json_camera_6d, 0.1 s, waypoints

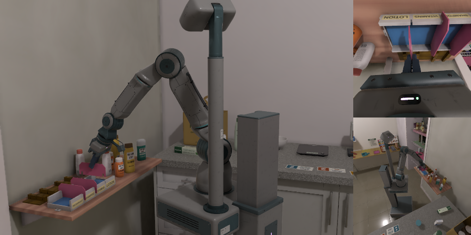R -360 204 1584, -44 84 31, -31 18 -93, 2. Base. Camera 1501, -2 -98 -17
{"arm": {"position": [-0.360, 0.204, 1.584], "rotation": [0.840, 0.510, -0.185, -0.313, 0.176, -0.933], "gripper": 0.002}, "base": [0.000, 0.000, 0.000]}

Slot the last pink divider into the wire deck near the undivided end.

{"arm": {"position": [-0.352, 0.211, 1.581], "rotation": [0.825, 0.516, -0.230, -0.364, 0.174, -0.915], "gripper": 0.000}, "base": [0.000, 0.000, 0.000]}
